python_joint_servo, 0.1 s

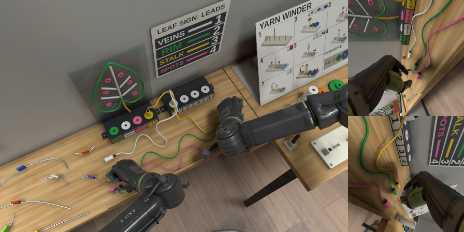R joints 84 26 -114 97 -147 95 -113, 532 -218 52, 1 -70 -71, 100 1 0, 9, tips 15 30 124, 15 64 126, 7 43 74, -10 40 66, -21 39 59. L joints 64 34 -90 107 13 -105 51, 499 228 52, 5 71 -70, -100 7 -1, 9, tips 15 -30 124, 15 -64 126, 7 -44 74, -10 -40 66, -22 -39 59. Torso joints 429. Base. Camera 265 149 858, 40 -19 -90, -45 -89 -1
right.servo_j([1.473, 0.446, -1.989, 1.685, -2.560, 1.663, -1.965])
right.gripper.move(0.009)
right.move_thumb(0.015, 0.030, 0.124)
right.move_index(0.015, 0.064, 0.126)
right.move_middle(0.007, 0.043, 0.074)
right.move_ring(-0.010, 0.040, 0.066)
right.move_little(-0.021, 0.039, 0.059)
left.servo_j([1.115, 0.596, -1.568, 1.861, 0.222, -1.828, 0.890])
left.gripper.move(0.009)
left.move_thumb(0.015, -0.030, 0.124)
left.move_index(0.015, -0.064, 0.126)
left.move_middle(0.007, -0.044, 0.074)
left.move_ring(-0.010, -0.040, 0.066)
left.move_little(-0.022, -0.039, 0.059)
torso.move(0.429)
base.move(0.000, 0.000, 0.000)

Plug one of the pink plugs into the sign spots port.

right.servo_j([1.469, 0.447, -1.991, 1.683, -2.564, 1.658, -1.963])
right.move_index(0.016, 0.063, 0.126)
right.move_middle(0.006, 0.043, 0.074)
right.move_ring(-0.010, 0.040, 0.065)
left.servo_j([1.111, 0.591, -1.568, 1.854, 0.225, -1.829, 0.892])
left.move_thumb(0.016, -0.031, 0.124)
left.move_index(0.016, -0.064, 0.126)
left.move_middle(0.007, -0.043, 0.074)
left.move_little(-0.021, -0.039, 0.060)
